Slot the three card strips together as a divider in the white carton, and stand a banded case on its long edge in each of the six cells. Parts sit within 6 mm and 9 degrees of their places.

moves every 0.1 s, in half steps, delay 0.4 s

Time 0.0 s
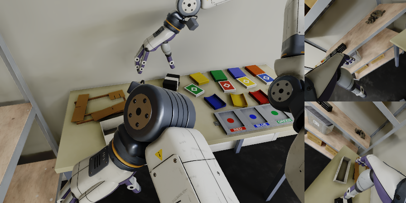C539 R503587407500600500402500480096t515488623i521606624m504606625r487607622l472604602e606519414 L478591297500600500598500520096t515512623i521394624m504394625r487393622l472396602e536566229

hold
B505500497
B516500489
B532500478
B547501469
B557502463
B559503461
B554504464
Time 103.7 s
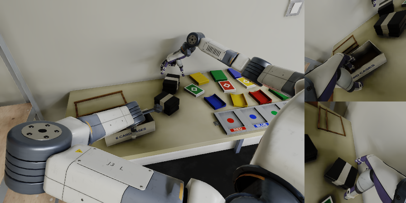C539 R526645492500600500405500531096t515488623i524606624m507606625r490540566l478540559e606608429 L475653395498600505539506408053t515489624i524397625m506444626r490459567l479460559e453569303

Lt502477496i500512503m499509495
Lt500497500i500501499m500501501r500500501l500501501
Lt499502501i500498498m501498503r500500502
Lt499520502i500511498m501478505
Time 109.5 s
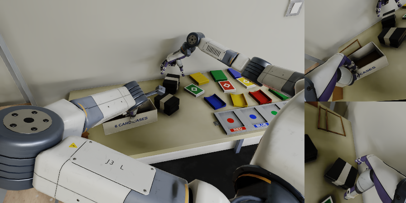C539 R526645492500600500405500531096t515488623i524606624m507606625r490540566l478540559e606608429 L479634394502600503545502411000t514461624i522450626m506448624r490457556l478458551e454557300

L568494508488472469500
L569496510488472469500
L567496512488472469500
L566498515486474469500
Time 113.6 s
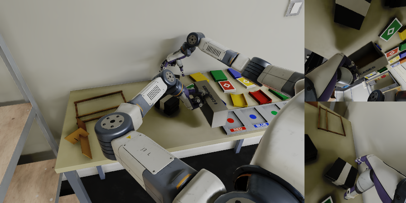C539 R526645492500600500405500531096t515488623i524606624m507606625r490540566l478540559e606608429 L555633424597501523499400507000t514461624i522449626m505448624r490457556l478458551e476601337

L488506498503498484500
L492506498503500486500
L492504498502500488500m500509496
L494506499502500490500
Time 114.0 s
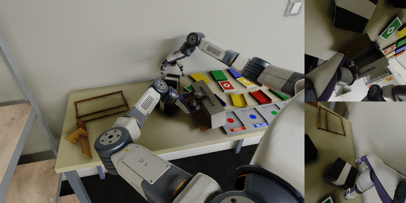C539 R526645492500600500405500531096t515488623i524606624m507606625r490540566l478540559e606608429 L552635423596486522484401504000t513461624i522450626m505447625r490457556l478458551e476610334

L492506498502500490500
L494506499502500490500
L494506499502500490500
L494504499502500490500
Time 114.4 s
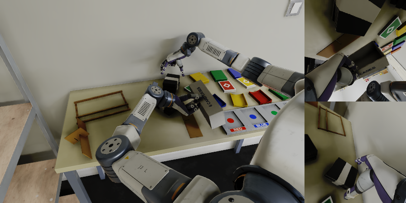C539 R526645492500600500405500531096t515488623i524606624m507606625r490540566l478540559e606608429 L550636423595477522476403502000t513461624i522450626m505448625r490457556l478458551e477614332

L492504498502500490500
L492504498502500490500
L494506499502500490500
L494506499502500490500
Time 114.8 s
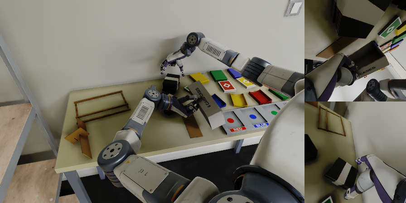C539 R526645492500600500405500531096t515488623i524606624m507606625r490540566l478540559e606608429 L549636423593471522470405501000t513461624i522450626m506448625r490457556l478458551e478617331

L494504499502500490500
L494504499502500490500
L494504499502500492500
hold
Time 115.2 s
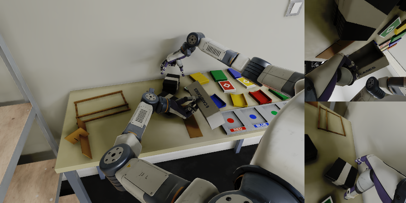C539 R526645492500600500405500531096t515488623i524606624m507606625r490540566l478540559e606608429 L547637422591464522464407500000t513461624i522450626m506448625r490457556l478458551e479621330

L498500500500500498500
hold
hold
hold
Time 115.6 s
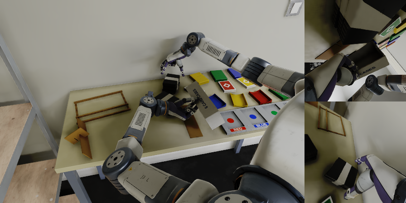C539 R526645492500600500405500531096t515488623i524606624m507606625r490540566l478540559e606608429 L546638422589459521458409498000t513461624i522450626m506448625r490457556l478458551e480623329

L500488500t504479492m500509495
L500472500
L496448499502500502500
L493434496505502507500e473460501
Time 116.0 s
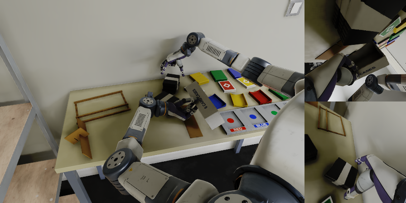C539 R526645492500600500405500531096t515488623i524606624m507606625r490540566l478540559e606608429 L546638422588459521458409498000t513461624i522450626m506448625r490457556l478458551e480623329

L477444493509508516500e471448502
L466464489513512525500
L455486489516514532500
L454494487518514534500
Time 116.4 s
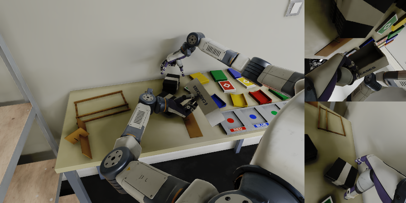C539 R526645492500600500405500531096t515488623i524606624m507606625r490540566l478540559e606608429 L545630422589460521459409498000t514461624i522450626m507448625r490457556l478458551e477619329

L454498487519514537500
L456500485519514537500
L458498485520516535500
L458498487518516534500
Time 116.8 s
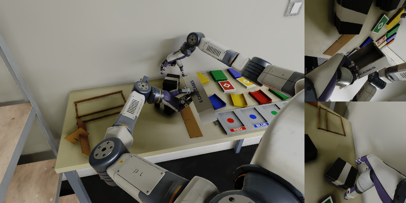C539 R526645492500600500405500531096t515488623i524606624m507606625r490540566l478540559e606608429 L538625419596476510476403491000t514461624i522450626m507448625r490457556l478458551e473610330

L458498487518514534500i499512495m498510494
L458498487517514536500
L460498486519514537500i498510496m499509495e480456488
L458496485520514535500i496507497m501508496e480454488
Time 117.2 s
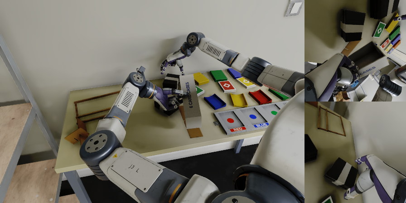C539 R526645492500600500405500531096t515488623i524606624m507606625r490540566l478540559e606608429 L530626416600498498498402480000t514461624i522450626m507448625r490457556l478458551e469602329

L458500485518514534500
L458500483518514534500i497509496
L458500483517514536500i497511496m499510495
L458500483517514536500
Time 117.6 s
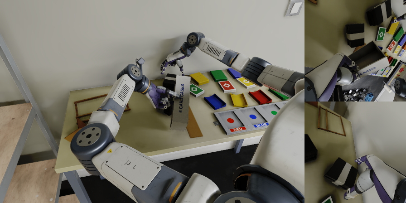C539 R526645492500600500405500531096t515488623i524606624m507606625r490540566l478540559e606608429 L522627413597522491518407467000t514462624i525450626m506448625r490457556l478458551e465594327

L458500483517516536500
L460502484518516534500
L460502484518514534500
L460504484518514534500
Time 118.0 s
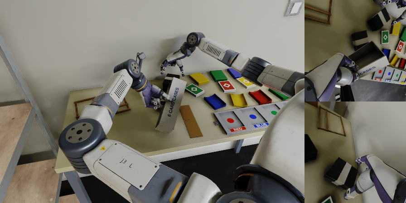C539 R526645492500600500405500531096t515488623i524606624m507606625r490540566l478540559e606608429 L513628410588545486535418455000t515461624i525450626m507448625r490457556l478458551e462588323

L458504483520514535500t504479491i496509496m498511494
L461504482520514535500
L461506482518514534500e484472468
L463504482518514534500e486476471
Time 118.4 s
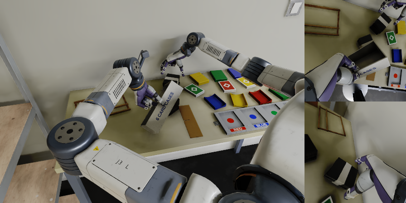C539 R526645492500600500405500531096t515488623i524606624m507606625r490540566l478540559e606608429 L505629407574565484546433442000t514461624i525450626m507448625r490457556l478458551e459583319

L460506484517514536500e486480469
L461508482517514536500e485486464
L461510482517514536500t505477491m498509495e486488467
L461508482518514534500e487488465
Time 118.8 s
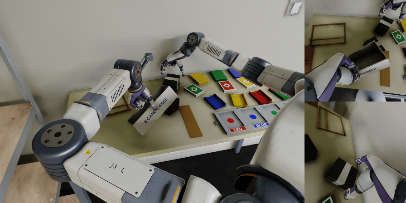C539 R526645492500600500405500531096t515488623i524606624m507606625r490540566l478540559e606608429 L497631404556582487553453430000t514462624i523451625m507449625r490457556l478458551e456579313

L463508482520514535500
L461510480520516535500t506477490m500508496
L461508482518514534500
L461512482518514534500
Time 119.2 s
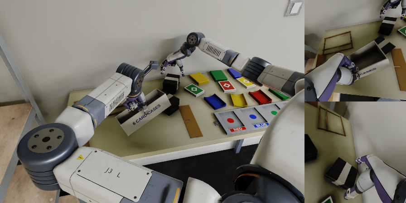C539 R526645492500600500405500531096t515488623i524606624m507606625r490540566l478540559e606608429 L489633401535594494555474421000t514462624i523451625m505448625r490457556l478458551e453576307

L465526483516512532500
L471544484513512527500
L480558490509508516500
L491564496505504507500e498528498
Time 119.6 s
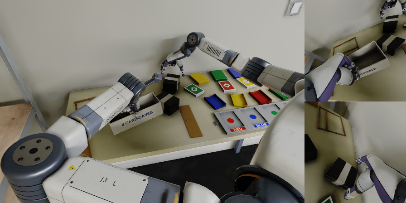C539 R526645492500600500405500531096t515488623i524606624m507606625r490540566l478540559e606608430 L480635398512599503550497414000t514462624i523451625m505448625r490457556l478458551e451576300

Re498500500 L496554499e501524504
L500542500
L502522500
hold
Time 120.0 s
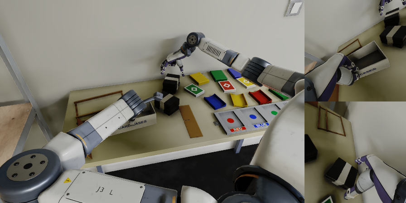C539 R526645492500600500405500531096t515488623i524606624m507606625r490540566l478540559e606608430 L475644396500600510545509411000t514462624i523451625m505448625r490457556l478458551e449582296

hold
L500502500500498500500
L500506500498496500500
L500508500498494500500
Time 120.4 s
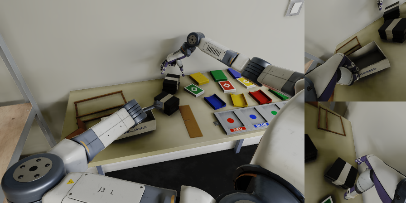C539 R526645492500600500405500531096t515488623i524606624m507606625r490540566l478540559e606608429 L475650396500600510545509411000t514462624i523451625m505448625r490457556l478458551e450584297

L500508502496494501500
L498508502496494501500
L498508502496494501500
L498508500498494500500
L500508500498494500500
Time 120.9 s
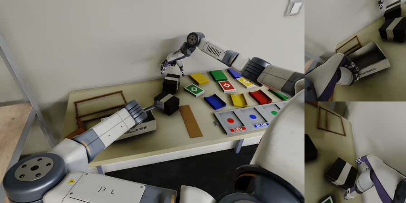C539 R526645492500600500405500531096t515488623i524606624m507606625r490540566l478540559e606608429 L475651396500600509547508412000t514462624i523451625m505448625r490457556l478458551e450585298

L500508500498494500500
L500506502496494499500
L500504500
L500502500
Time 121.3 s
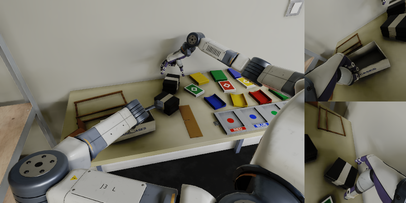C539 R526645492500600500405500531096t515488623i524606624m507606625r490540566l478540559e606608429 L475652396499600507550506414000t514462624i523451625m505448625r490457556l478458551e450585299

hold
hold
hold
hold
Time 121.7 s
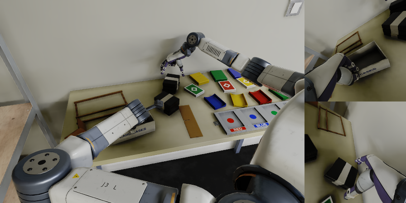C539 R526645492500600500405500531096t515488623i524606624m507606625r490540566l478540559e606608429 L475653396499600505553504415000t514462624i523451625m505448625r490457556l478458551e451586301

hold
L498502500
Lt507477490m500509495
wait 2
L500500500t503488496i499504499m500504498
Lt499500500i500499500m499500500
Lt500502500i500498501m500498500
L500498500t500504500i500496501m500496500
L500492500t501509500i500485501m500489500r500501502l500501501
L500480500t501523499i500468498m500480500r500504503l500500503
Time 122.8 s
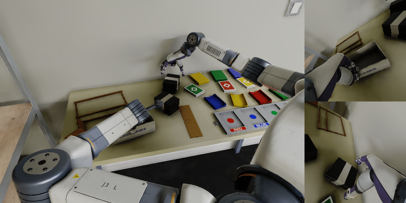C539 R526645492500600500405500531096t515488623i524606624m507606625r490540566l478540559e606608429 L475653396499600505553504415000t514463624i524451625m506448625r490457556l478458551e451586301

L500458500t501529500i500466499m500476501r500501505l500501504
L500442500t501519500i500479500m501477501r500501503l501503504e497466495
L500444500i500489500m501485500r500499505l501502505e499464496
L500458500i500497500r500501505
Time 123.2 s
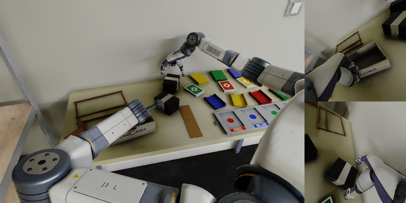C539 R526645492500600500405500531096t515488623i524606624m507606625r490540566l478540559e606608429 L475653396499600505553504415013t514470624i523444627m505441625r490458557l478459552e451585300

L500480500
Lr500500502l500500502
Lr500500501
Lr500500501
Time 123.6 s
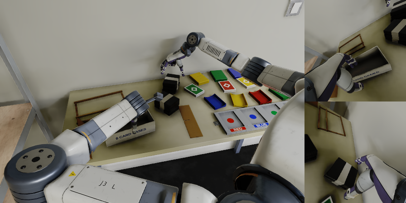C539 R526644492500600500405500531096t515488623i524606624m507606625r490540566l478540559e606607429 L475643396499600505553505415063t515493624i523415626m506415626r490459562l478461557e450579299

hold
Lt500501500i500499500m500501500
Lt500505500i498494500m499511498
Lt500511500i495487500m498534480
Lt500516499i494485499m499540461
Lt500514499i494488498m501529458
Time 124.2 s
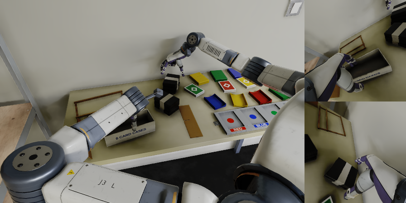C539 R526645492500600500405500531096t515488623i524606624m507606625r490540566l478540559e606607429 L475641396499600505553504415065t515493624i523413626m506413625r490460566l478461560e450579299

Li496494498
Lt500503499
Lm500501494
Lm500499495
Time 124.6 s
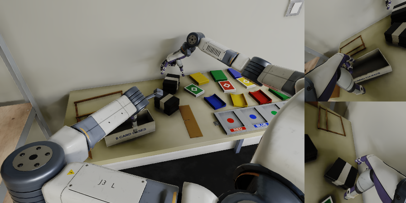C539 R526645492500600500405500531096t515488623i524606624m507606625r490540566l478540559e606607429 L475641396499600505553504415068t515509624i517397625m505455589r490460566l478461560e450579299

hold
hold
hold
hold
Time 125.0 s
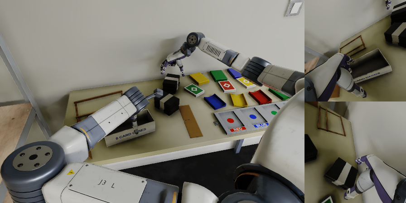C539 R526645492500600500405500531096t515488623i524606624m507606625r490540566l478540559e606607429 L475641396499600505553504415070t515512623i515397625m506457576r490460566l478461560e450579299

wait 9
R502492492502498500500t500517502i500488501m499488500e512512502 L502496502500498498500t500483502i500512501
R504482478506496499500 L505492505499496496500
R511464457510492500500t500515501i500488500m500488500 L511486508498490491500t500485501i500512500
R515446438514488501500t500502500i500498500m500499500 L516478513496486489500t500490500i500510500
R520436420518484502500t500503500i500497500m500496500r500500499 L520474514493482482500t500490500i500511500
R521432408520482502500i500495500m500495500r499500500 L523468517492478480500t500488500i500512500
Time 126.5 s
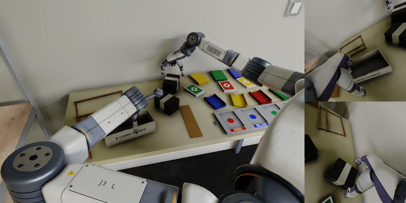C539 R526643491500600501405499530081t515500625i524595626m506597625r490540566l478540559e608609430 L475641396501600504554503416053t515500625i515407626m506456574r490460566l478461560e450580300

R522438400518482502500i500496500m500495500 L523468519492476478500t500490500i500511500
R523446395514480501500t500499500i500501500m500499500r500500501 L524468521492476478500t500491500i500512500
R524464391510478500500t500504500i500498500m500498500r500500499 L523470519492476478500t500492500i500512500
R525484389504476499500t500501500i500498500r500500501l501499500 L523468519492476478500t500490500
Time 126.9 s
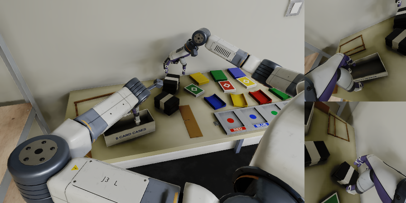C539 R530632478499599513402496521070t515505625i524590625m506591625r490540565l478540559e621611430 L479636399510599501563495423034t515487625i515420626m506456574r490460566l478461560e452578304

R525514389496478497500t500502500i500498500r500500499 L523468519492474478500t500490500i500506500
R523538395491478496500t500497500r500500501 L523468519492474478500t500495500i500504500
R519562406483480494500t500502500i500498500m500498500r500500499 L523470519492476478500t500498499i500504499e515484527
R517574414479482494500t500507500i500496500m500496500r500501498l500501498 L523470519492476478500t500499500i500502500
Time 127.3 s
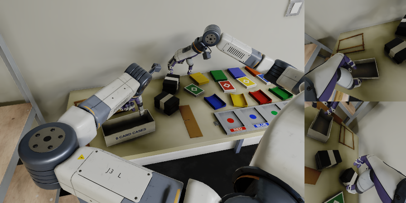C539 R534625458496598521400494507065t515508625i524587625m506588625r490540565l478539559e632611428 L484630402524597499573481434016t515476625i515433626m506456574r490460566l478461560e455576310

R516580420479484494500t500511499i500494500m500495499r500500497l501500497 L525468519492476478500t500499500
R515582426481484494500t500497500i500501500m500501500r500500501l500500501 L523470517492476478500t500499500
R512582439485488495500l500500502 L521472517494478480500
R509578455487490495500t500492500i500504500l500500502 L516476513495482483500
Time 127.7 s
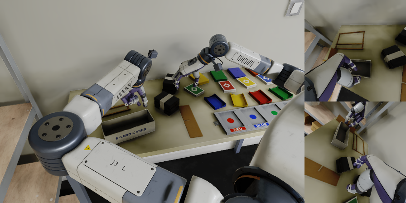C539 R538634439497599512400497494061t515509625i524585626m506586625r490540565l479539559e639615425 L489624406539592499579467448008t515470624i516438625m506456574r490460566l478461560e458574316

R505562475 L512484511496488489500
R502544490 L507490506497492493500
R500524498 L505496503499496496500
hold
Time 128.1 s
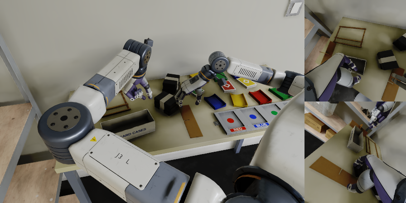C539 R540650426500600502401500486064t515507625i524586626m506586625r490540566l479539559e643620421 L494618409550586502580454462007t515469624i516437626m506456574r490460566l478461560e460573320

L500500500
hold
R500500500
R500504500
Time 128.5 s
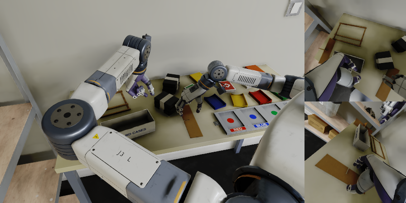C539 R540656425500600500401500485065t515506625i524587626m506586625r490540566l479539559e643622420 L495617410553585503580451465007t515469624i516437626m506456574r490460566l478461560e461573321

R500512500
R500522500500500502500
R500530500
R500530502
R500524502
R500516500
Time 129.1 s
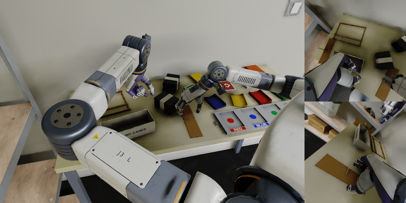C539 R540657425500600500401500485065t515506625i524587626m506586625r490540566l479539559e644623419 L495617410553585503580451465007t515469624i516437626m506456574r490460566l478461560e461573321

hold
hold
Rt500505500i500496500m500495500
hold
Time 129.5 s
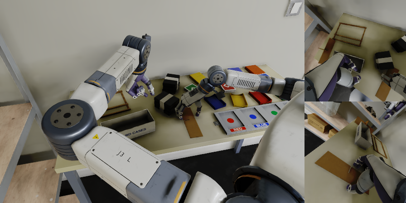C539 R540662425499600500401499485065t515506625i524587626m506586625r490540566l479539559e644624418 L495617410553585503580451465007t515469624i516437626m506456574r490460566l478461560e461573321

Ri500496500m500495500
Rt500505500i500495500m500495500
Ri500495500m500495500
Rt501505500i500495500m500495500
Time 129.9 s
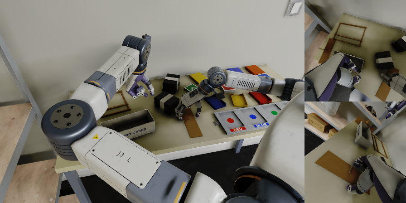C539 R540662425499600500401499485063t515507624i524585626m506584625r490540566l479539559e644624418 L495617410553585503580451465007t515469624i516437626m506456574r490460566l478461560e461573321

Ri500495500m500495500
Rt500505500i500495500m500495500
Rt500505500i500494500m500495500
Rt500501500i500494500m500499500
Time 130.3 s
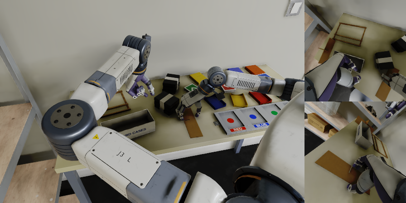C539 R540662425499600500401499485054t514509624i524579626m506578625r490540566l479539559e644624418 L495617410553585503580451465007t515469624i516437626m506456574r490460566l478461560e461573321

Rt500502500i500499500m500499500
Rt501506500i500498499m500498499r500500499
Rt501509500i499497499m500496499r500500497l500500498
hold
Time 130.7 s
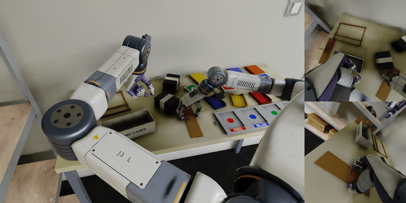C539 R540662425499600500401499485048t515511624i524574626m506573626r490540566l479539559e644624418 L495617410553585503580451465007t515469624i516437626m506456574r490460566l478461560e461573321

Rt501510499i500496499m500496499r500500497l501500497
Rt500509499i500496500m500495499r500500497
Rt500509499i500496500l501501498
Rt500510499m500494499r500500497l500500498
Rl500500498
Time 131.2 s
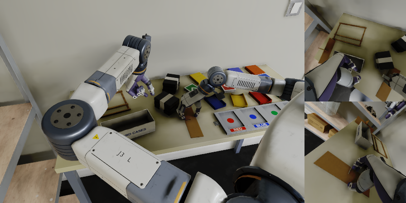C539 R540662425499600500401499485040t515516624i523570625m506572625r490540563l479539557e644624418 L495617410553585503580451465007t515469624i516437626m506456574r490460566l478461560e461573321

Rr500501497l500500498
hold
Rr500501498l500501498
R502500500 L502502502
R502490500 L505502505498500498500
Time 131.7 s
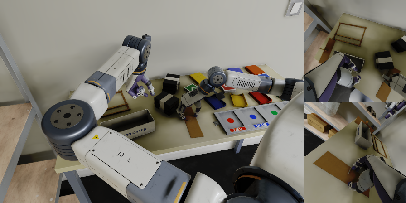C539 R540662425499600500401499485040t515515624i523569625m506571625r490540559l479540554e644624418 L495617410553585503580451465007t515469624i516437626m506456574r490460566l478461560e461573321

R500468502498502500500r500501499l500501499 L510506512497498495500
R499440504500504502500 L519508518496496491500
R498428510496510507500 L527512526495496487500
R498432518494518517500r499501499l500501499e523474507 L534516531493494482500
R497442524493526525500e535480497 L541520539492494478500
